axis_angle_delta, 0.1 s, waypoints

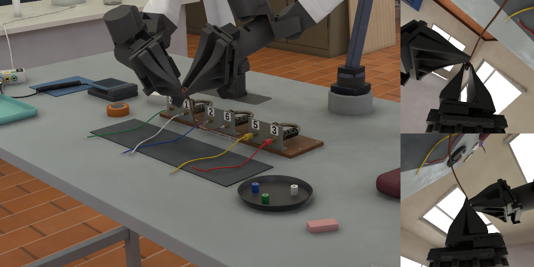R 434 -102 942, 23 97 -12, -83 26 49, 0. L 445 -83 960, 95 -17 -24, 7 92 -38, 13. Camera 1302 758 1293, -68 -65 -33, -68 73 -4

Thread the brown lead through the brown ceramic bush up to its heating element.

right position: 0.0 0.0 0.0; rotation: -0.09 1.00 -0.03 0.5
left position: 0.0 0.0 0.0; rotation: -0.19 0.97 0.13 0.3; gripper: 2.4
